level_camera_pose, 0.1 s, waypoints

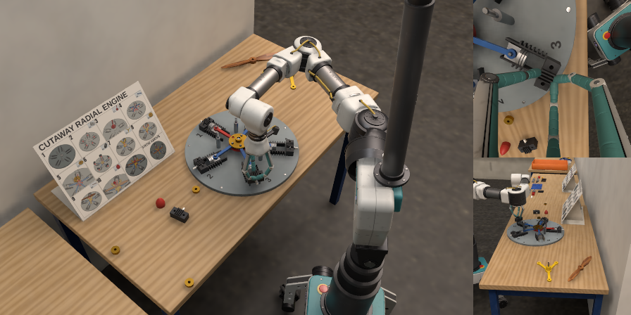R 58 1271 1016, 0 100 0, 20 0 -98, 16, tips 0 -28 200, 5 6 198, -4 6 198. Base. Camera 1346, 0 76 65, 100 1 0
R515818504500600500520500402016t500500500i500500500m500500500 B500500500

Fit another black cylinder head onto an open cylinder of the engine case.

R514821504499600500520500402001t500516496i486489493m513488493
